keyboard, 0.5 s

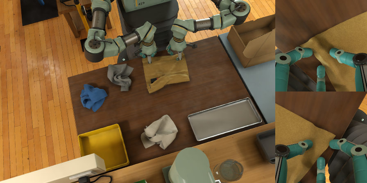R -20 1139 737, 0 100 0, -11 0 99, 39, tips 0 -28 146, 24 13 146, -24 14 146. L 143 1138 751, 0 100 0, 19 0 -98, 40, tips 0 28 147, 25 -14 147, -24 -14 147. Base. Camera 1953, -7 91 42, 100 7 0

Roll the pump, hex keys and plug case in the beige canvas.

R> d1 s3 x9 thumb 0 6 0 index -5 -2 0 middle 4 -2 0 L> f1 s3 x10 thumb 0 -7 0 index -4 3 0 middle 5 3 -1
